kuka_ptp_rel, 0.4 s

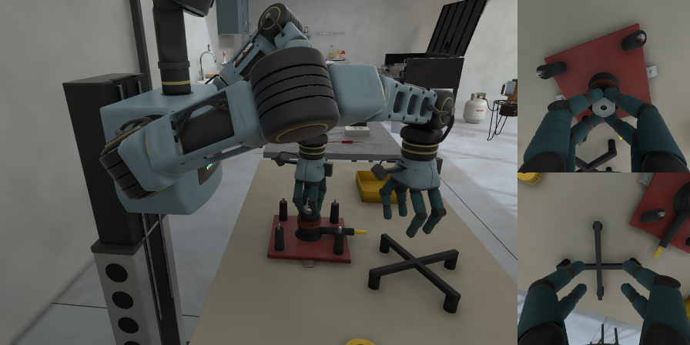R joints 118 19 -121 78 121 -77 -67, 535 -98 135, 0 0 -100, -41 91 0, 51, tips 19 -33 131, 19 33 131, -19 33 131, -19 -33 131. L joints 142 7 -132 118 -45 48 144, 347 24 88, 0 0 -100, 32 95 -1, 0, tips 20 8 129, 19 -8 130, -19 -9 129, -19 7 129. Torso joints 686. Base. Camera 328 -699 474, -13 92 -38, 99 13 -2

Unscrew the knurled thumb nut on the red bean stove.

R: PTP_REL {A1 -0.05, A2 -0.03, A3 0.00, A4 -0.09, A5 0.01, A6 -0.01, A7 -0.05}
R: GRIP(51.2)
L: PTP_REL {A1 -0.06, A2 -0.08, A3 -0.02, A4 -0.19, A5 0.16, A6 0.19, A7 0.23}
